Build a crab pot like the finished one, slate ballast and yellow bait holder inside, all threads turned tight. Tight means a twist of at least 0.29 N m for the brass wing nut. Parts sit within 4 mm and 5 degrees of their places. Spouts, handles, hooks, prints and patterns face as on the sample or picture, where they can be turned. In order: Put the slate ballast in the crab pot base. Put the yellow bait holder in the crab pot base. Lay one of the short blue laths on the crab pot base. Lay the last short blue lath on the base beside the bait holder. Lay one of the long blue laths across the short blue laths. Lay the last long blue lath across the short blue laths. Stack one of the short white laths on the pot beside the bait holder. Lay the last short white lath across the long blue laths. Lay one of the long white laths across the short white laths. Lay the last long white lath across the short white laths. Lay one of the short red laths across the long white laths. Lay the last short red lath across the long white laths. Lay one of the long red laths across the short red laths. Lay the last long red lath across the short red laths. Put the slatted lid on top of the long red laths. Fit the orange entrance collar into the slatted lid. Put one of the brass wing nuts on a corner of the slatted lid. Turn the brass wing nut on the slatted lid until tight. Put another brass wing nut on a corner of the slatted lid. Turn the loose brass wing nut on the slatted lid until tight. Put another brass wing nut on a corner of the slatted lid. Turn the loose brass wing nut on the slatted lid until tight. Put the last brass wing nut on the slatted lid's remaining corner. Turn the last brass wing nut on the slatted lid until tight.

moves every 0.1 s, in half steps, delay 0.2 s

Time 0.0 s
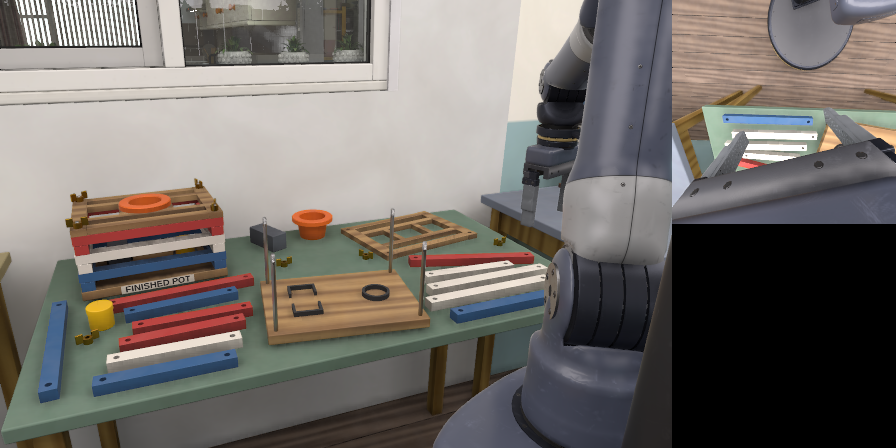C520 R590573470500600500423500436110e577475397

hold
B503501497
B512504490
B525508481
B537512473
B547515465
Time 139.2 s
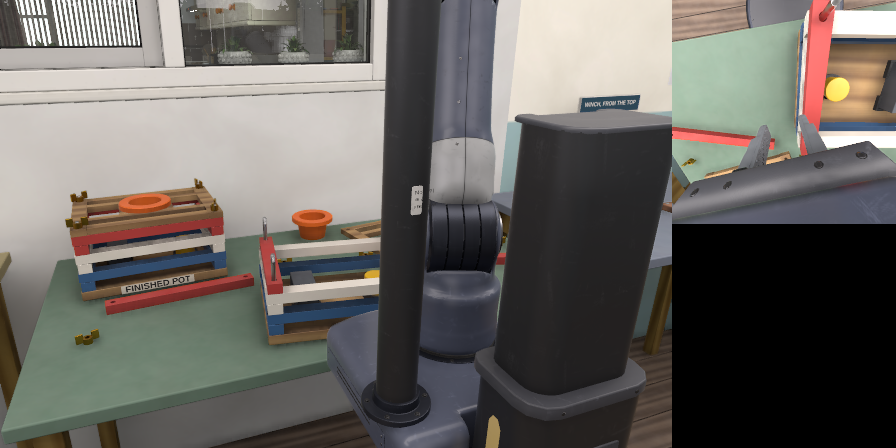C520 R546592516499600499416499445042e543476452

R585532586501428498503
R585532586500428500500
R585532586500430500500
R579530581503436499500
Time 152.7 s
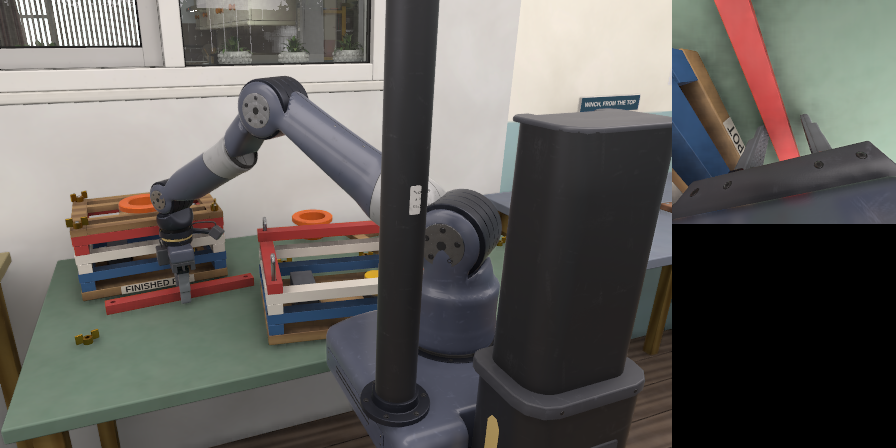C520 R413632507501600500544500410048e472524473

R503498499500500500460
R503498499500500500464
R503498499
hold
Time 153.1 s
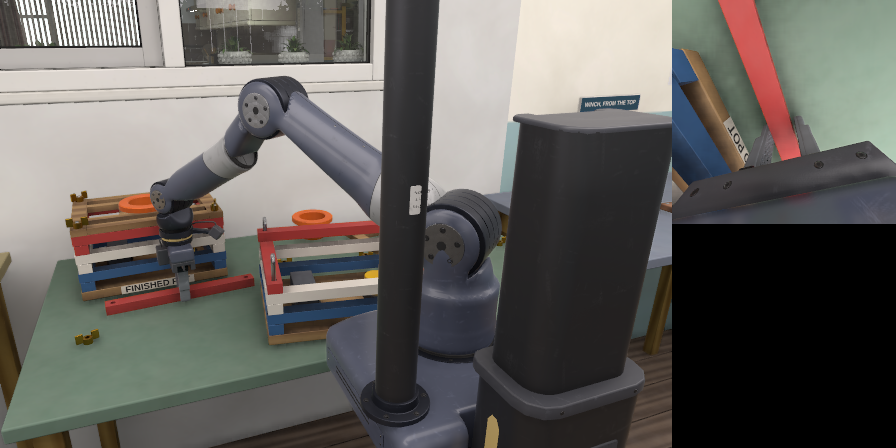C520 R413632507501600500544499410027e472524473

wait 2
R503478499
R503454499
R503420499
R503394499
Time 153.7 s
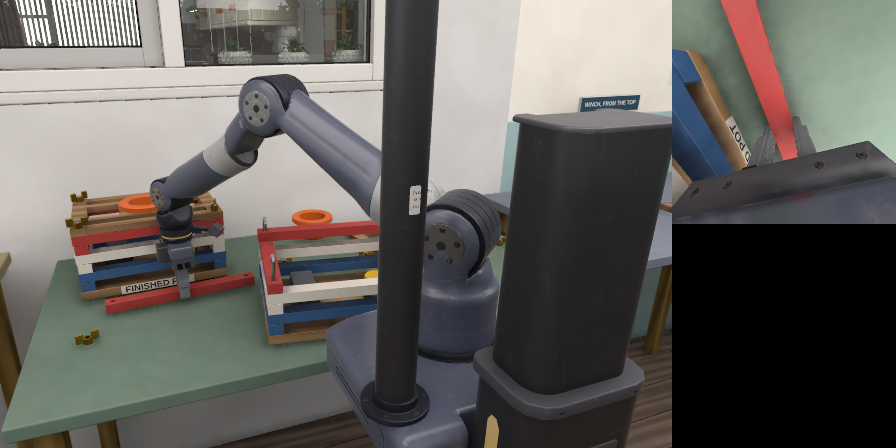C520 R413629507501600500544499410026e473524473

R500370500
R501364498
R504360497
R514366494
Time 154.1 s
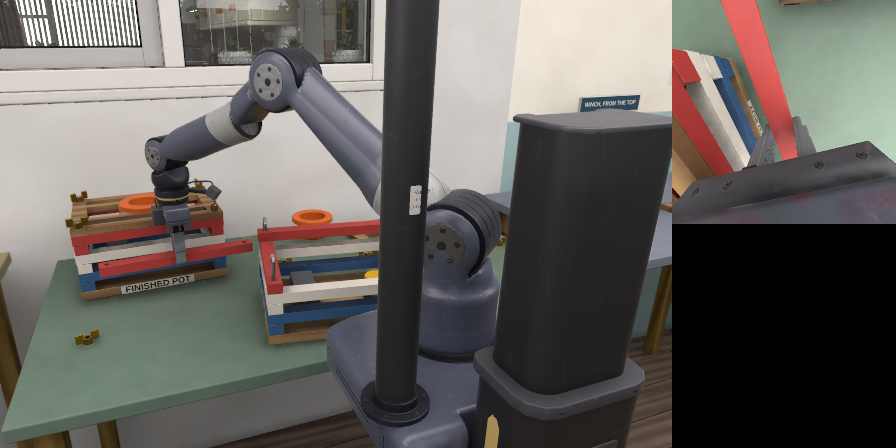C520 R413606507501600500544500410026e478513470

R545386483500504500500
R580410468500506500500
R609448454500508500500
R623480448498510499500
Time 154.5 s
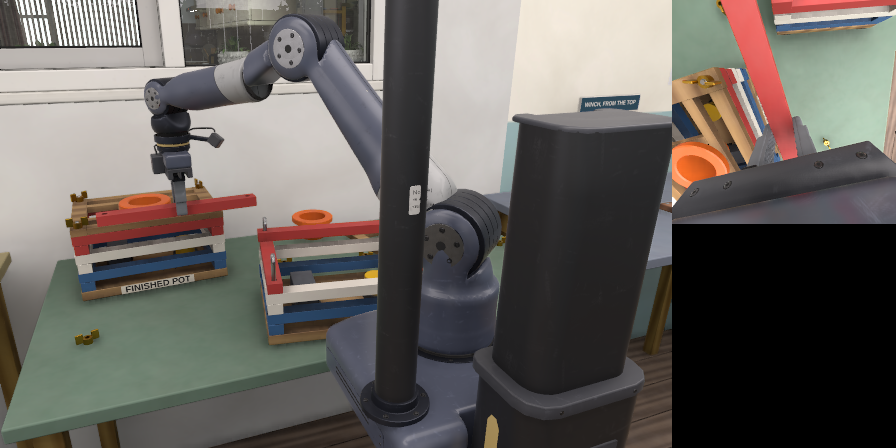C520 R419579504500600500542500409026e487501465

R630496447498510499500
R630498447500510500500
R628498446500510500500
R631498445499508497500
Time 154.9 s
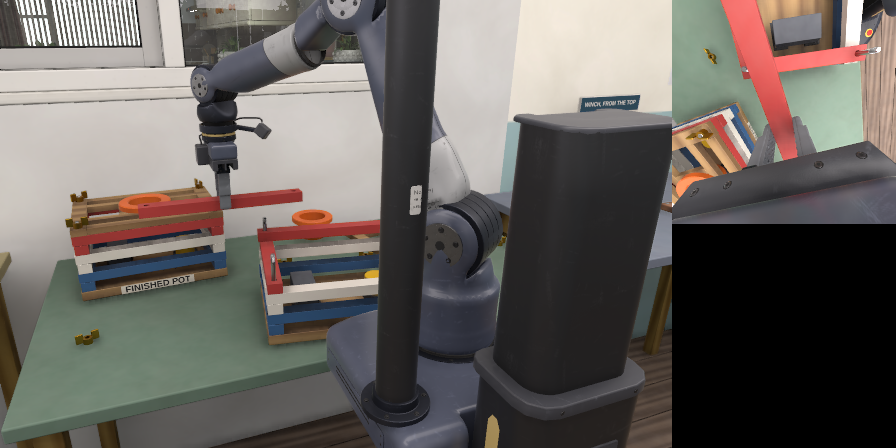C520 R446575494500600500536500407026e508484454

R629498449499508497500
R629498449500510500500
R630498447500510500500
R627500448498510499500
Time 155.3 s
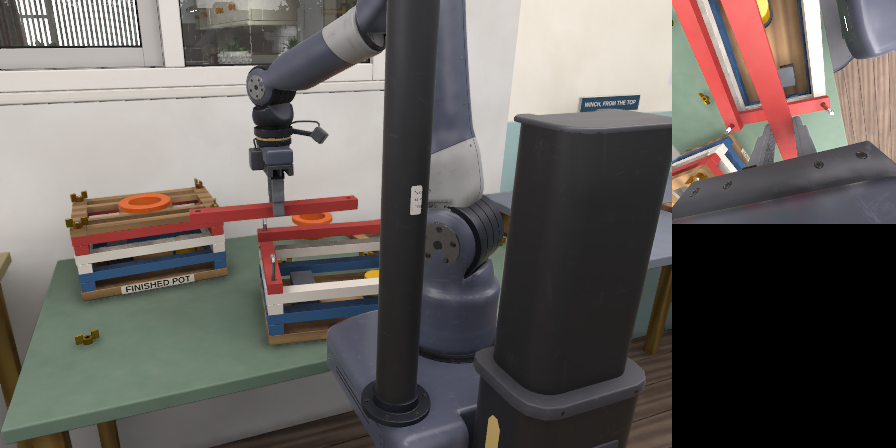C520 R473575483500600500529500404026e529475442

R618514452499508497500
R601530459501508498500
R561538476
R528538490
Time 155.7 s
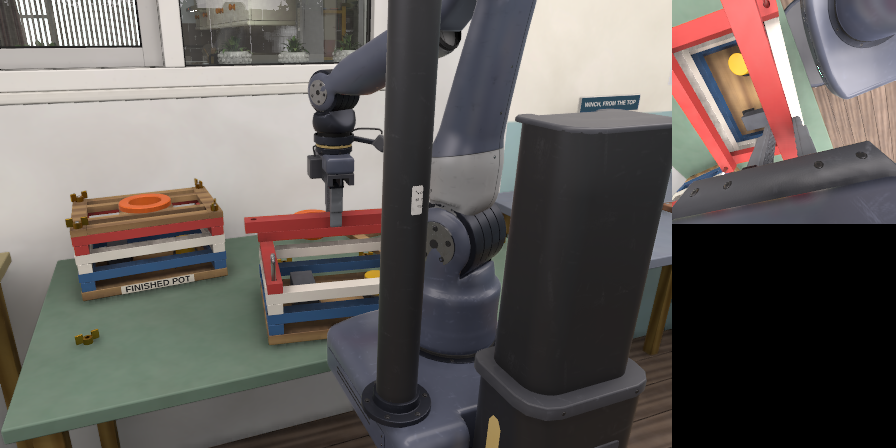C520 R499578473500600500523500403026e549474425

R507524499498500499500
hold
hold
hold
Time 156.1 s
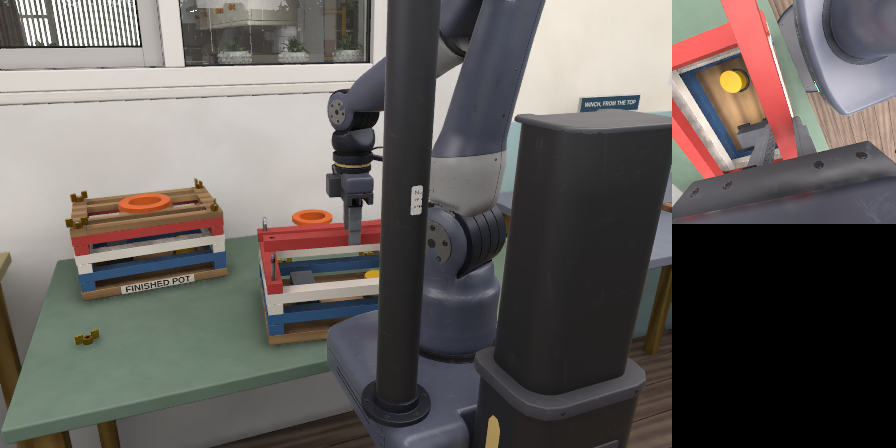C520 R505584470500600499521499402026e551475422

hold
hold
R499500502
hold
R499500502
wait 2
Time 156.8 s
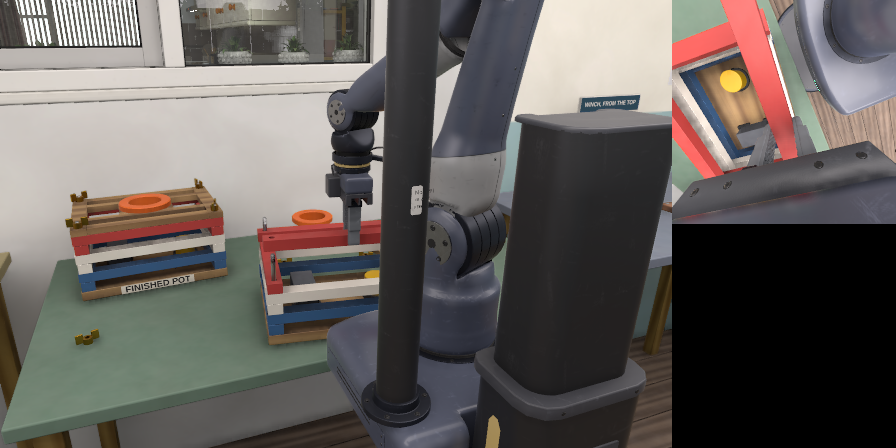C520 R505584471500600499521499402026e551475423

R502500501
R502504501
R502508501
R502510501501500498500
R500510500
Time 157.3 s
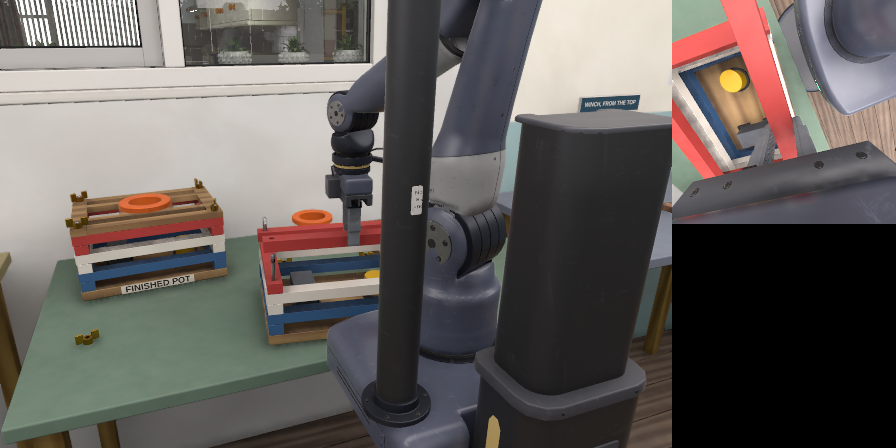C520 R505585471500600499521499402026e551475423

R500510500
R503510499
R503512499
R500512500
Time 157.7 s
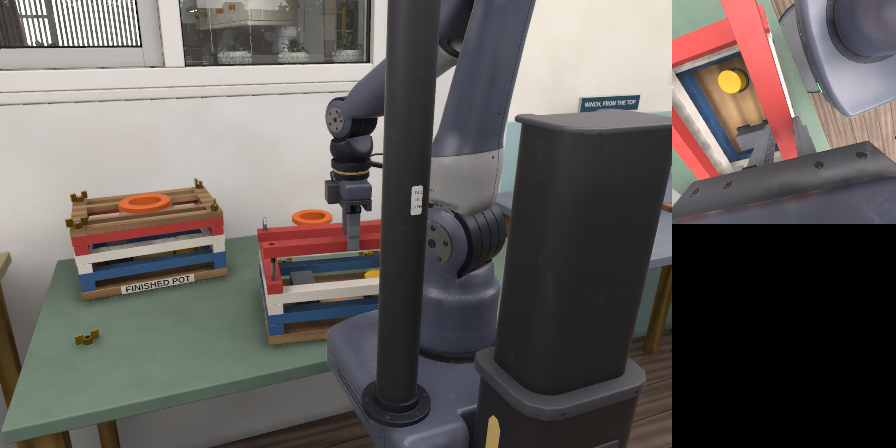C520 R505587471501600500521500402026e549474425

R500510500
R502510501
R502508501
hold
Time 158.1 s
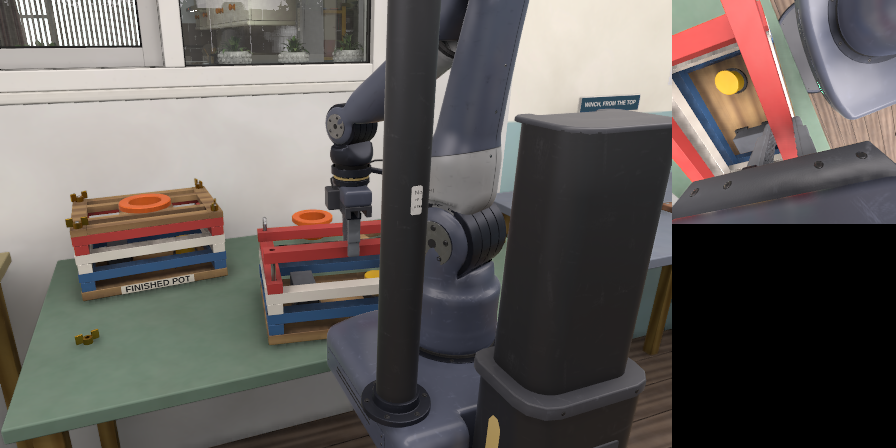C520 R505590471501600500521500402026e547474427

hold
R500510500
R500520500
R500528500
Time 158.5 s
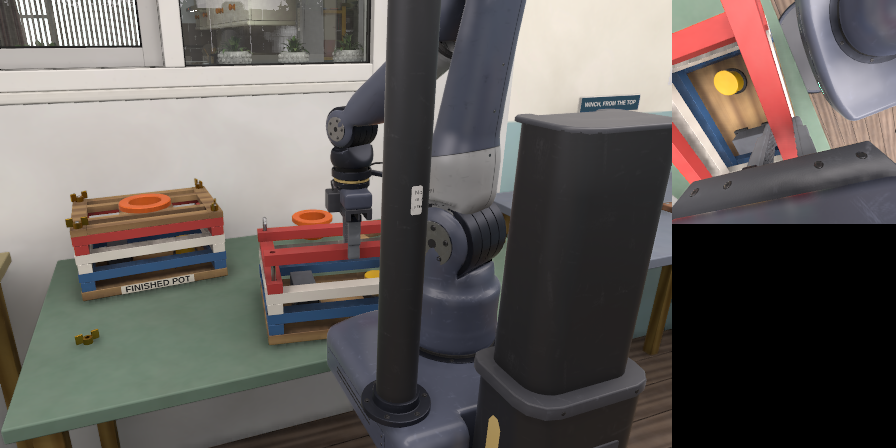C520 R505591471501600500521500402026e547474427

R502532501499500502500
R502528501
R502518501500500500511
R500508500
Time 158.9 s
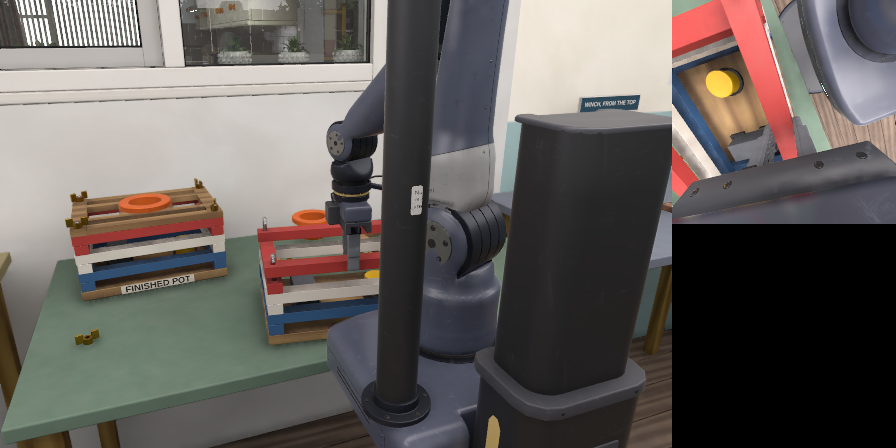C520 R505597471501600500521499402026e542474432

hold
hold
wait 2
R502482501
R502458501
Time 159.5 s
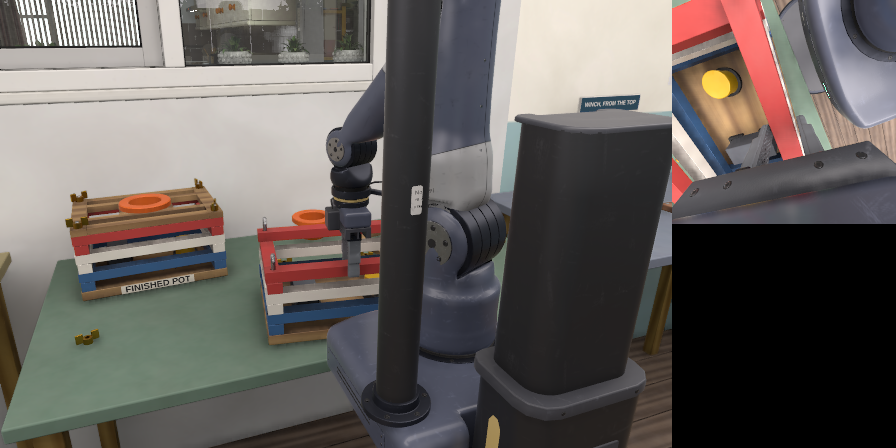C520 R505599471501600500521500402037e540474435

R502428505
R507408517
R523416551500496500500
R538438586500492500500
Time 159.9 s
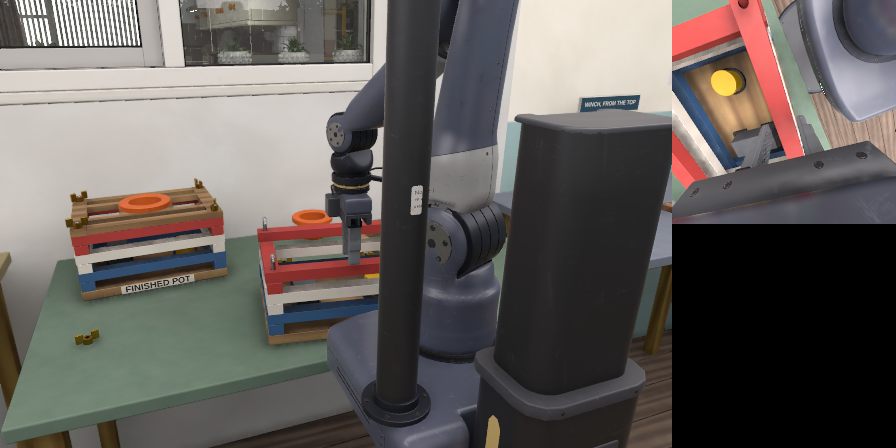C520 R505593471501600500521499402037e546474428

R550470610498492499500
R554498619498490499500
R556512625501490498500
R556514625503490499500
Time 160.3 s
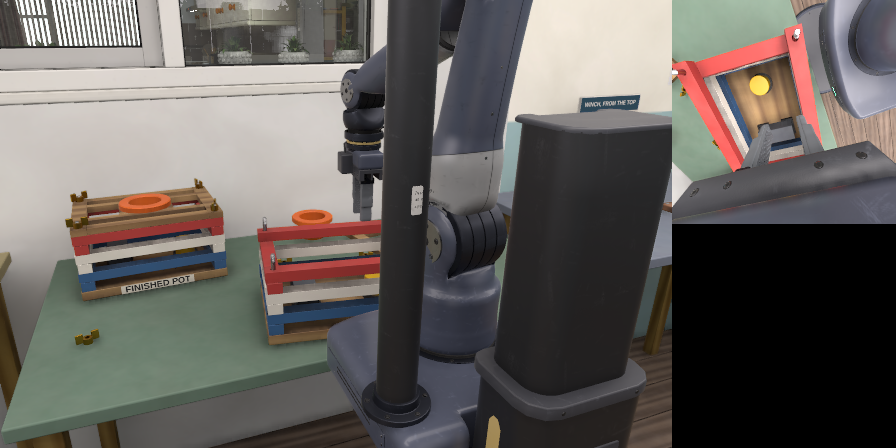C520 R511577487500600499525499403037e546474425

R555514622503490499500
R557514623501490498500
R557514623500490500500
R556514625500490500500
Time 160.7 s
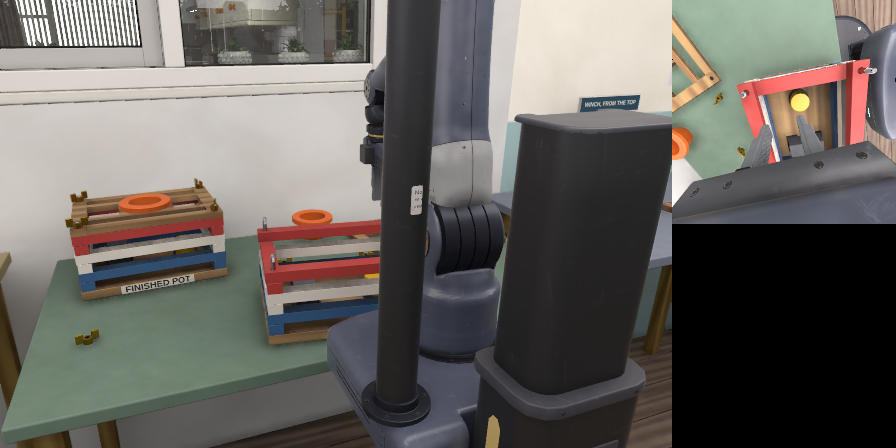C520 R522579514500600499532499405037e539475446

R556514625503490499500
R557514623503490499500
R557512623501490498500
R555514622501490498500
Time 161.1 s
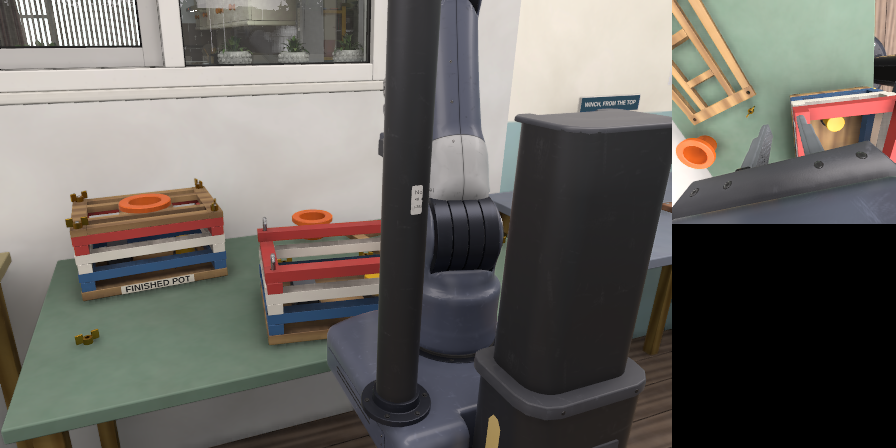C520 R533581540500600499539499408037e540482468

R554514624502490501500
R553516621502490501500
R554526619502492501500
R550542610503492499500
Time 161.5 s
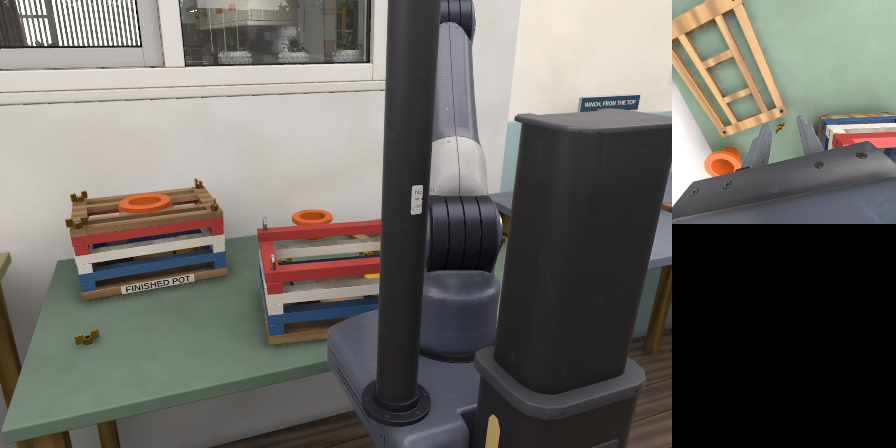C520 R544583567500600499546499411037e544495489

R537570579501494498500
R523590546501496498500
R509578521
R502552505
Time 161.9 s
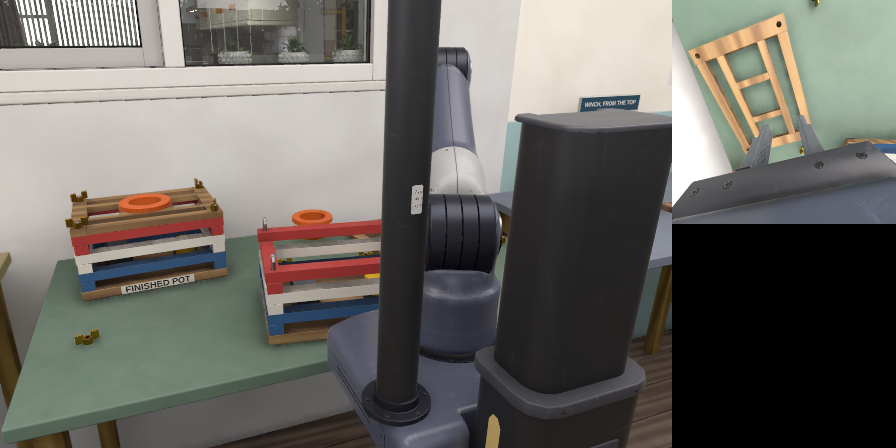C520 R554592590500600499551499414037e549516508

R500526500
hold
hold
hold
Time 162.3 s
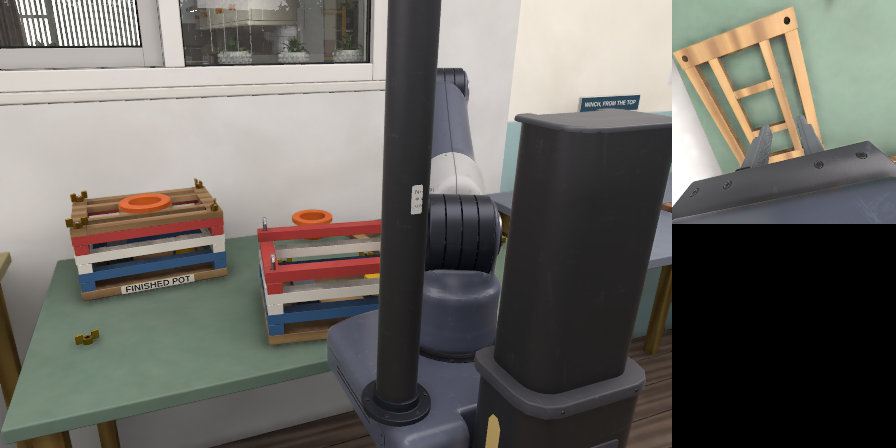C520 R555604593500600499552499414037e549523512

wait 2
R500498496
hold
R500498496
hold
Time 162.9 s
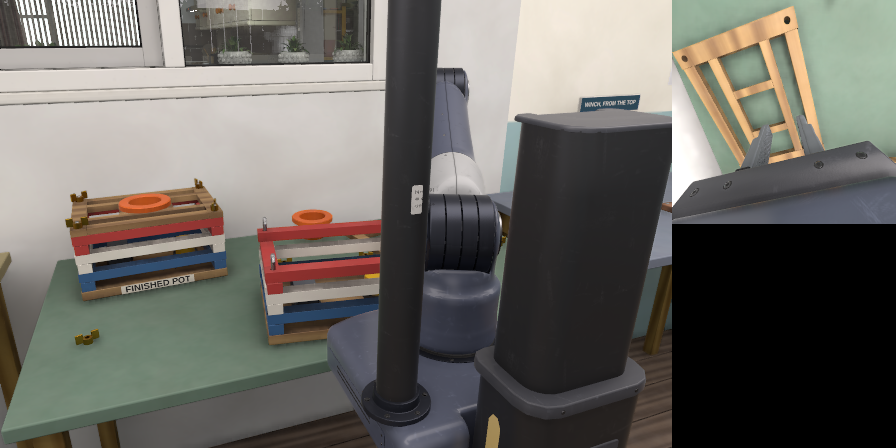C520 R555605593500600499552499414037e549523512

hold
R501516498
R501538498
R499566497
R499582497
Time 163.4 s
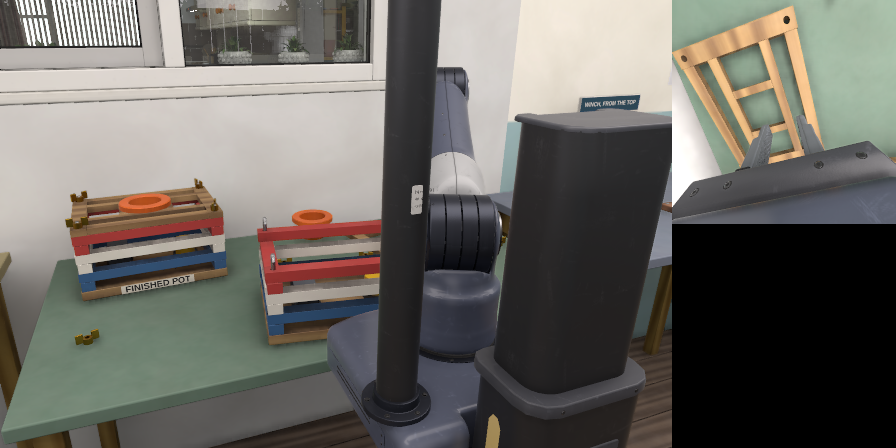C520 R555605593500600499552500414037e549523512

R498584499
R501578498502498501500
R501560498
R501540498
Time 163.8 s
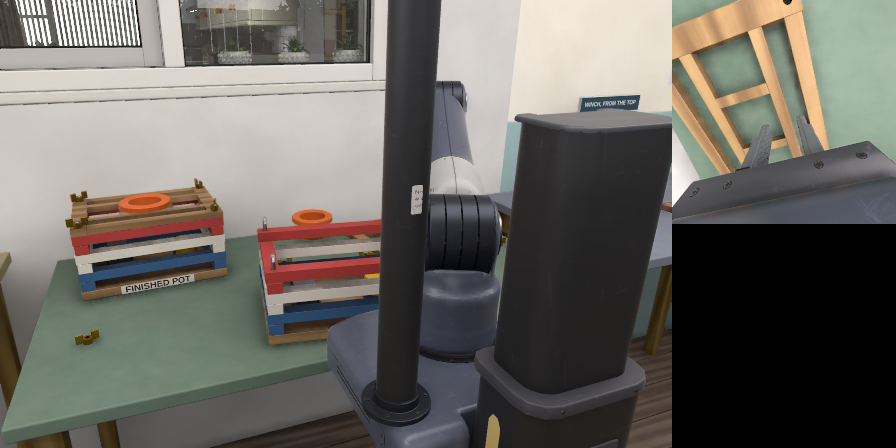C520 R555622593500600499552499414037e550531516

R498520499
hold
hold
R501496498500500500462
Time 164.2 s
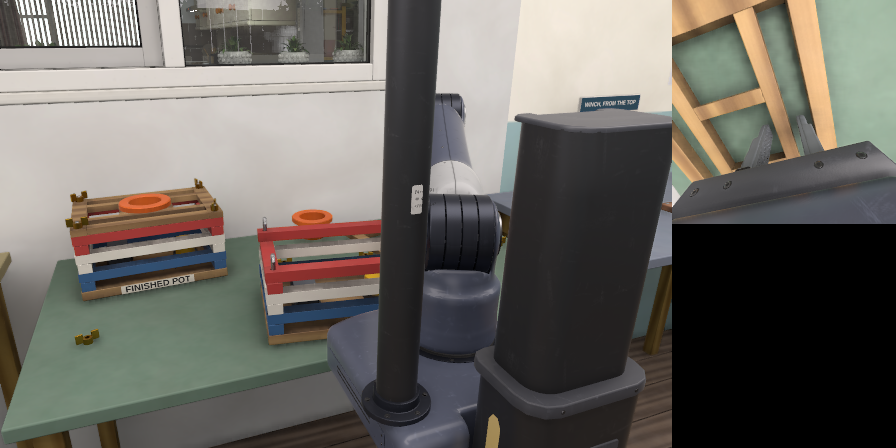C520 R555632593500600500552500415037e550536518

hold
R501498498
hold
hold
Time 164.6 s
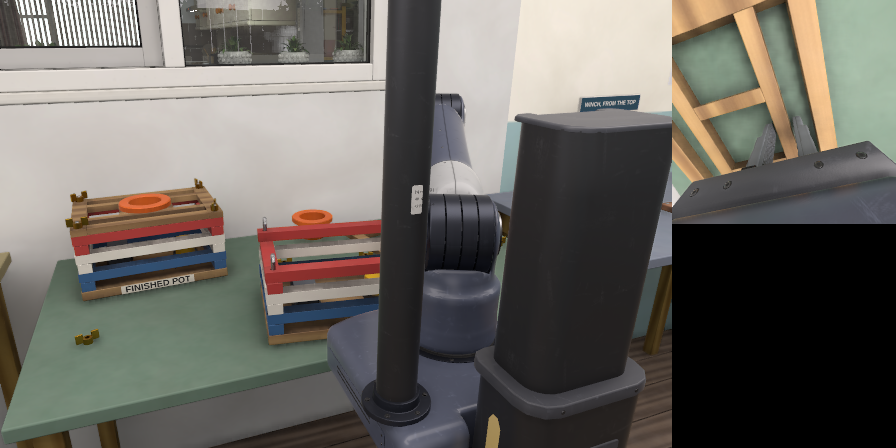C520 R555632593500600500552500415028e550536518

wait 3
R501482498
R499460497
R500424500
R500396500
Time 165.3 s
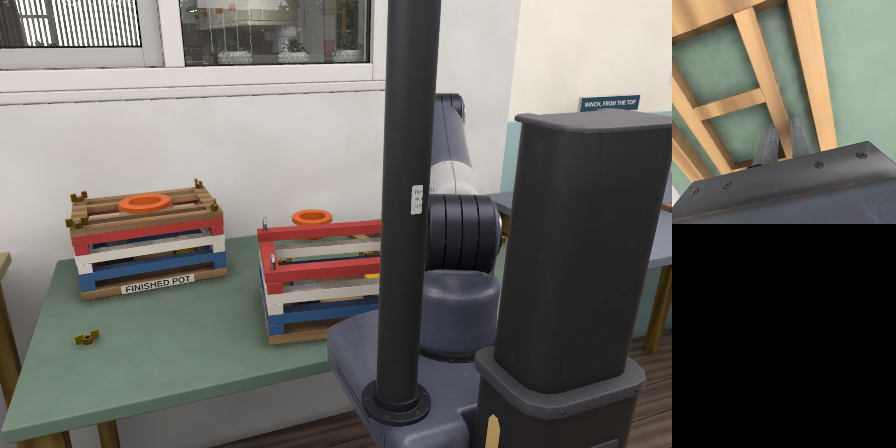C520 R555631592500600499552499415018e550535518

R500378500
R498370499
R497370494
R491372484502502501500
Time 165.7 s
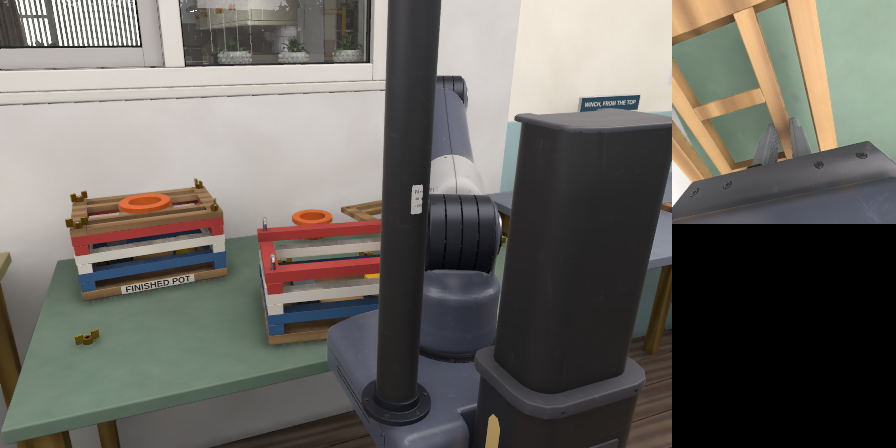C520 R555612592500600499552499415018e549525513

R475394453502504501500
R460422422502508501500
R448452398502510501500
R445476387500510500500
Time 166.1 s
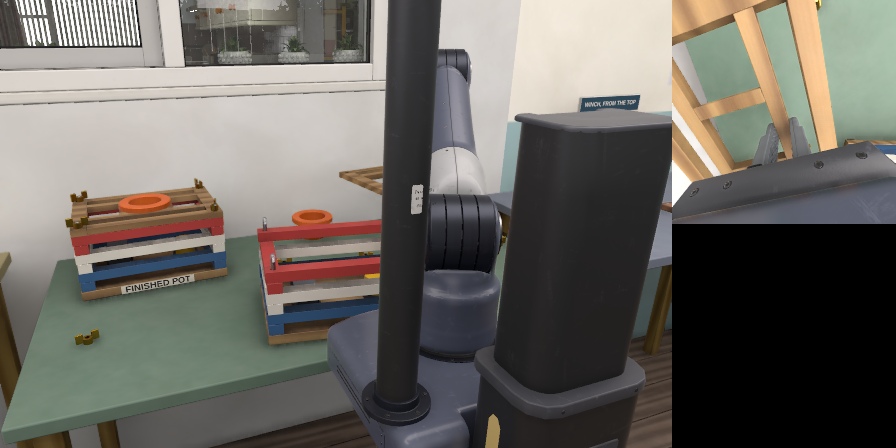C520 R553589590500600499551500414018e548511505

R440488382499508502500
R440490382499508502500
R442490383502510501500
R441488385502510501500
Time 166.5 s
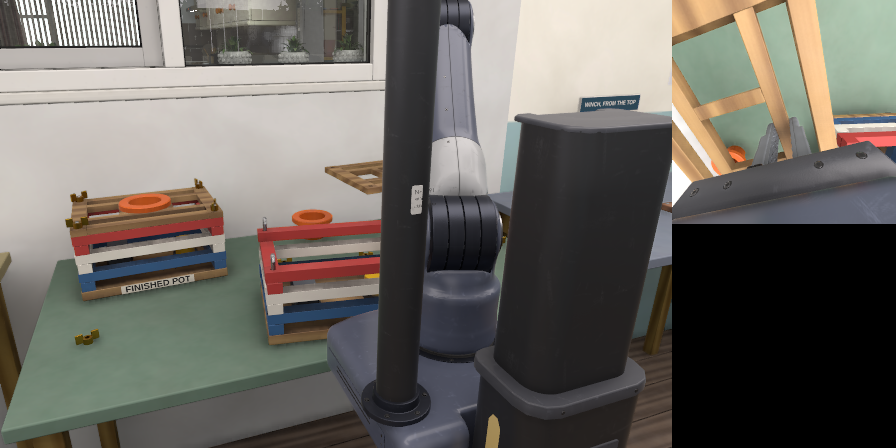C520 R541580564500600499544499410018e542492486

R439488384499510502500
R441488385499510502500
R441490385499510502500
R443488386502510501500
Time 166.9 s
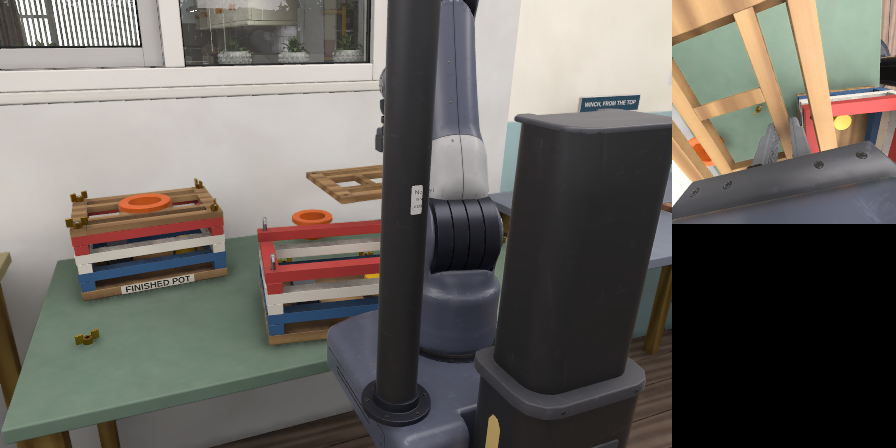C520 R530579542500600500538500408018e539481466

R441488385502510501500
R441488385499508502500
R440490387499508502500
R442494388499510502500
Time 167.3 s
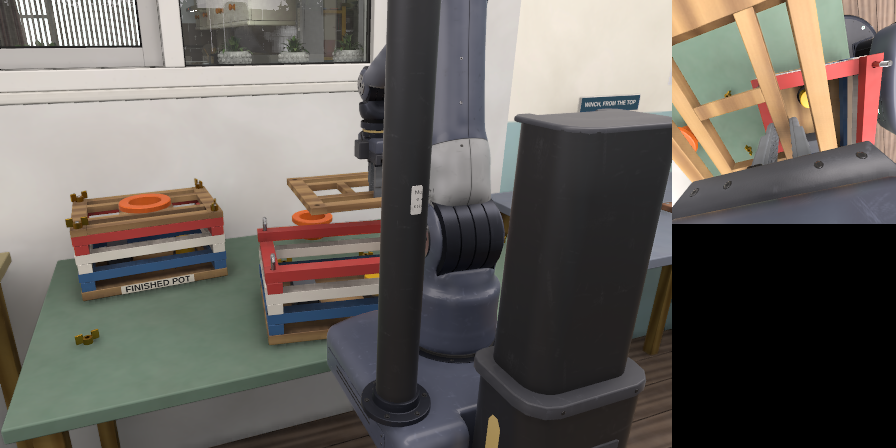C520 R517577513500600500530500404018e539475445

R447508399501510503500
R457522416502506501500
R473532449500504500500
R488532480
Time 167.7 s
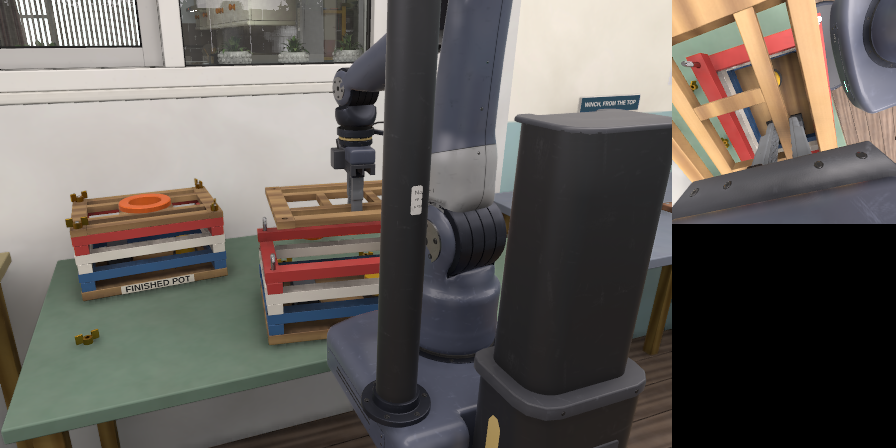C520 R506578489500600499522499403018e544474430

R496520498
hold
hold
hold
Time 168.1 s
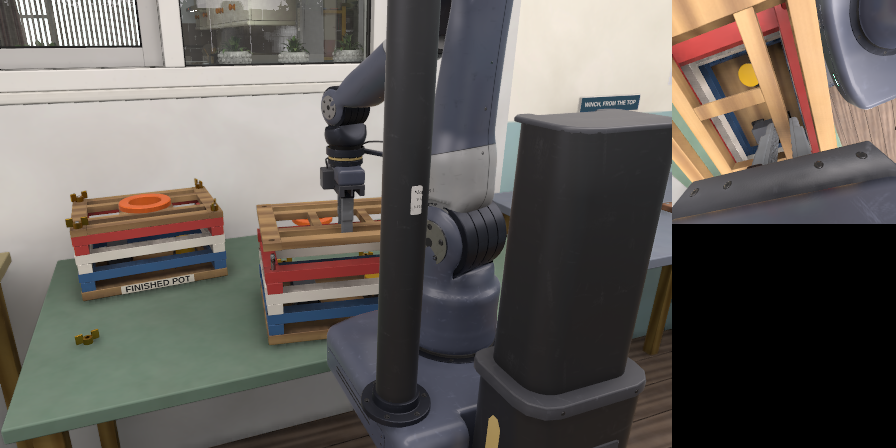C520 R502584482500600499521499402018e543474431

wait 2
R501498503
R503498504504500502500
hold
R502496501
hold
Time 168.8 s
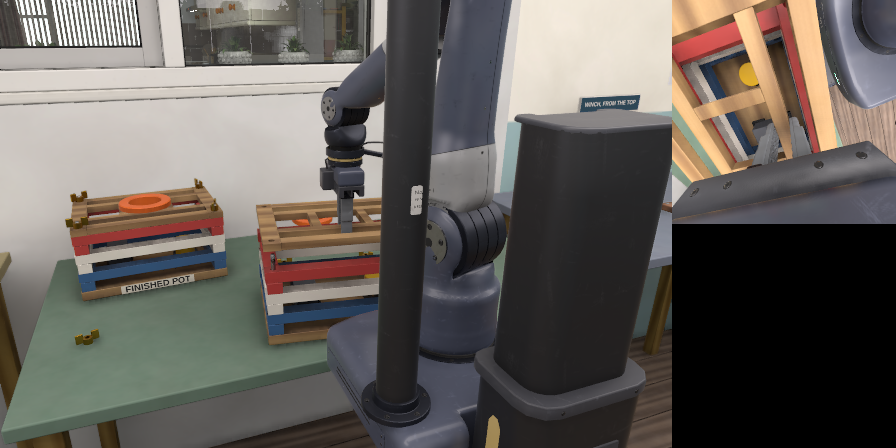C520 R502584482500600499521499402018e543474431

hold
R500502500
R500506500500498500500
R502508501
R502508501
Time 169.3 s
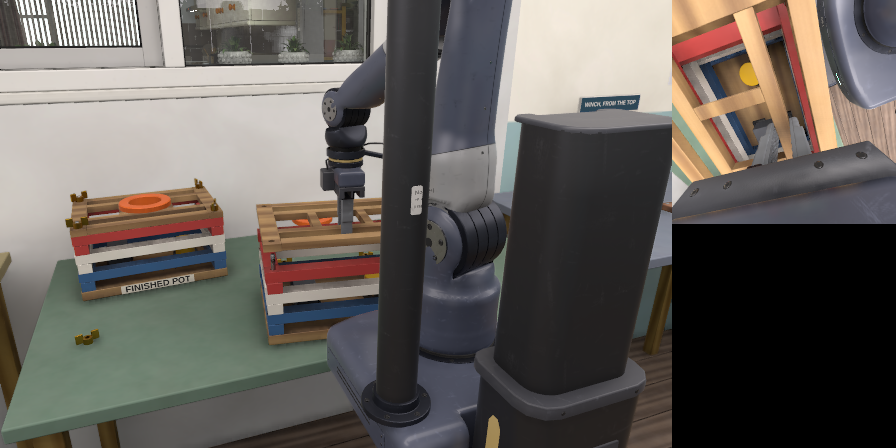C520 R502585482500600499521500402018e543474431

R502508501
R502508501
R502508501
R500508500
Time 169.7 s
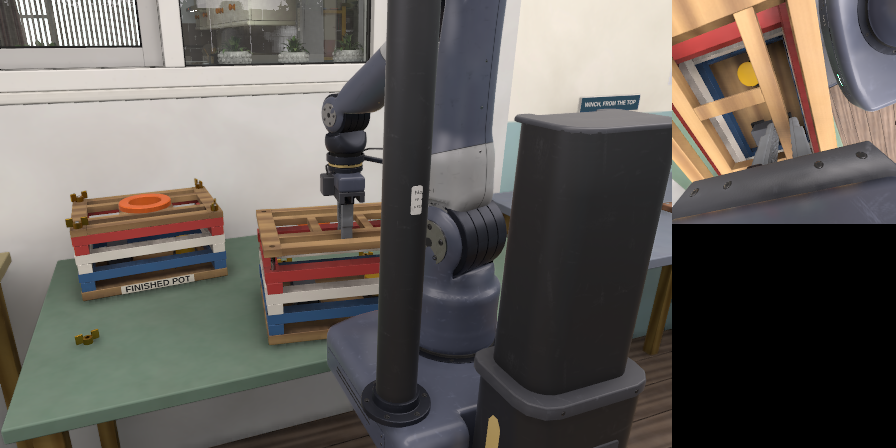C520 R502587482500600499522499402018e541474433

R500508500
R502508501
R502508501
R503508499
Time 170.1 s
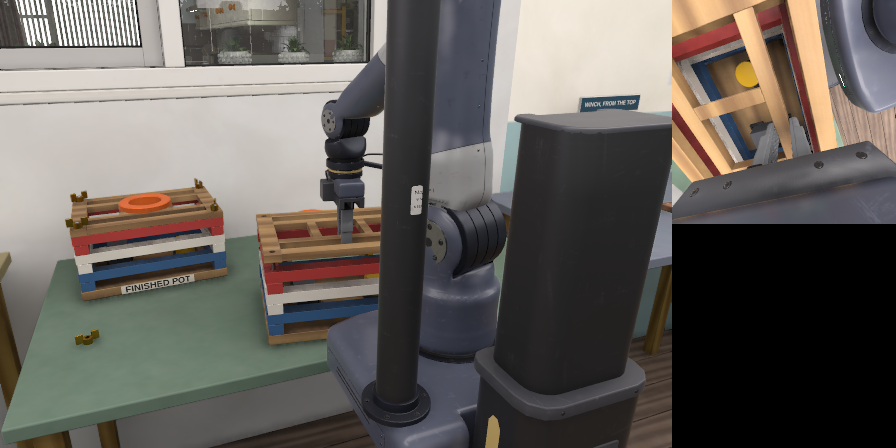C520 R502590482500600499522499402018e540474435

R501508498
R500508500
R502508501
R502510501500500500514
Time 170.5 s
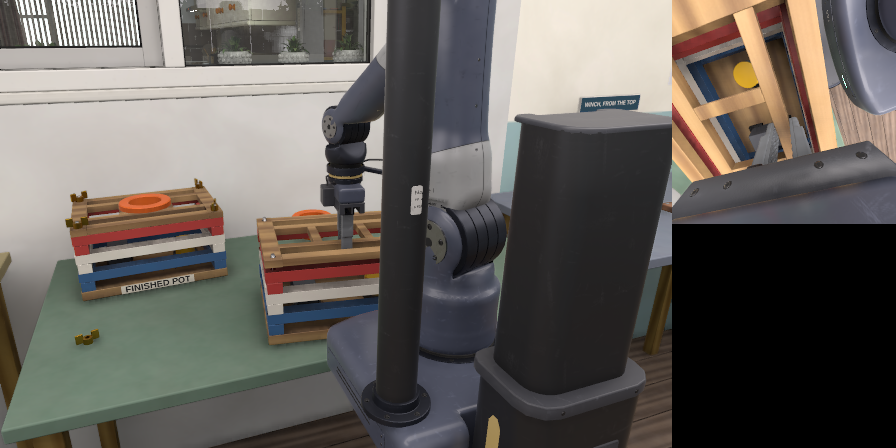C520 R502592482500600499522499402018e539474437

hold
R503498499
R503496499
hold
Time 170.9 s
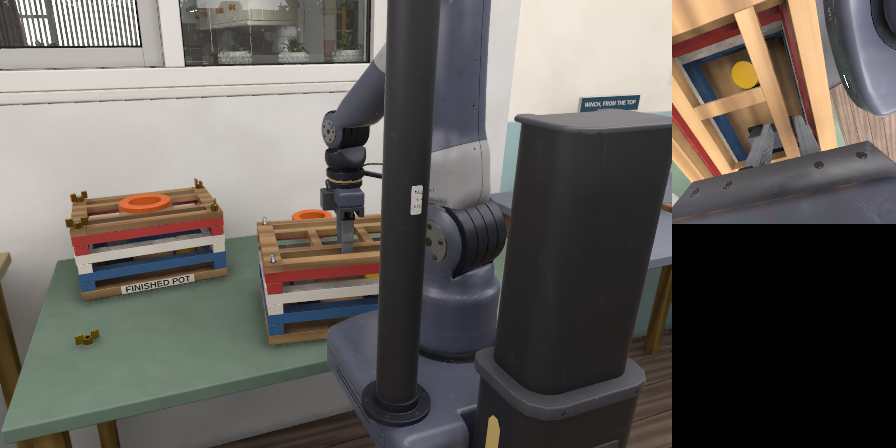C520 R502594483500600499522499402032e537474438

hold
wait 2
R501484498
R501464503
R500440518
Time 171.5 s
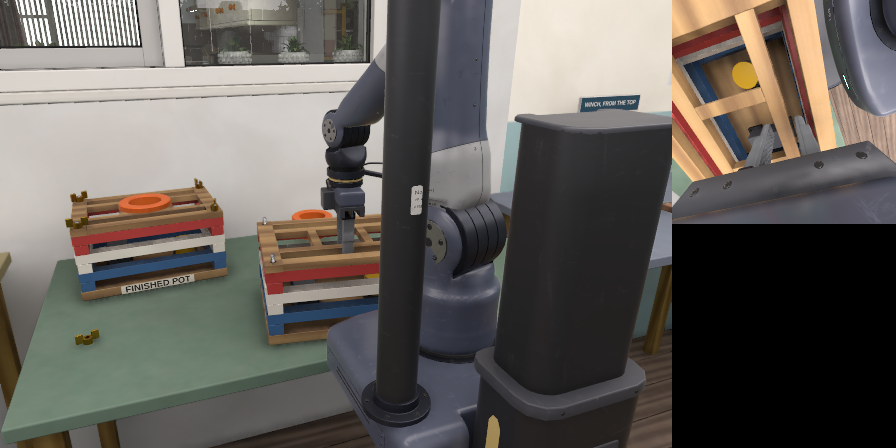C520 R502594482500600499522499402032e538474438

R495428538
R488448573
R482480606498502499503
R480506623
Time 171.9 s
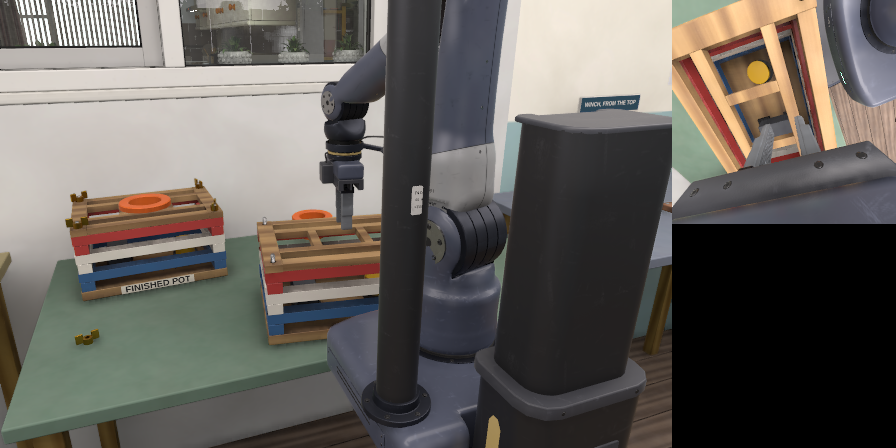C520 R501581488500600499522499402032e542474433

R480518623500502500503
R480524623502502501500
R480526623
R480524623
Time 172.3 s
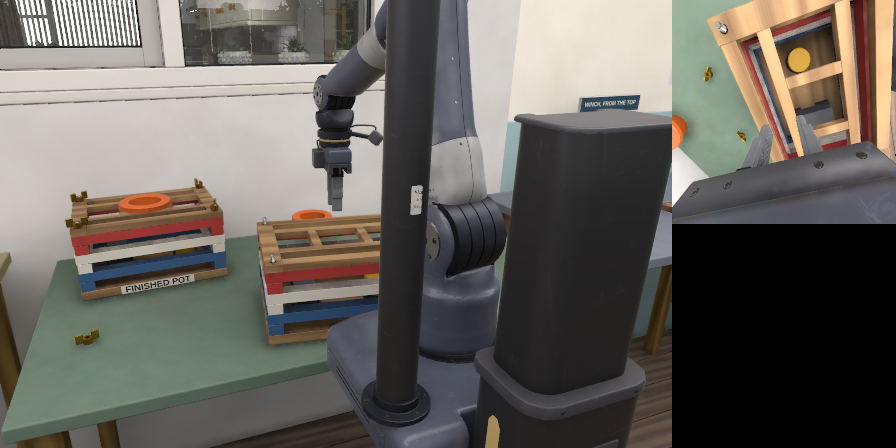C520 R497581511500600498520498402036e532477451

R480524623502502501503
R479524620
R479524620502502501500
R478522622
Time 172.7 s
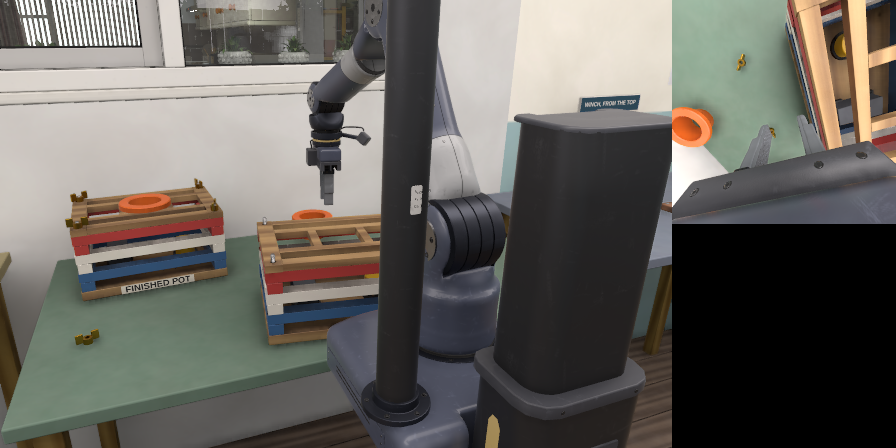C520 R491587541500600498519498402039e523486473

R478522622503502499500
R480524623
R480526618502502501503
R482530602
